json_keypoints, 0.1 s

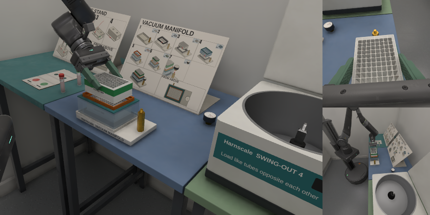R 444 161 961, 51 -64 -58, -78 -62 0, 82. Base. Camera 368 -595 1281, 29 84 -47, 96 -28 9
{"arm": {"points": [382.7, 237.4, 1029.7, 484.0, 192.8, 960.7, 404.0, 128.9, 960.5]}, "base": [0.0, 0.0, 0.000]}

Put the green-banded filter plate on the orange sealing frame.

{"arm": {"points": [382.8, 237.2, 1027.1, 480.6, 189.7, 958.1, 407.7, 131.5, 958.0]}, "base": [0.1, 0.0, 0.000]}
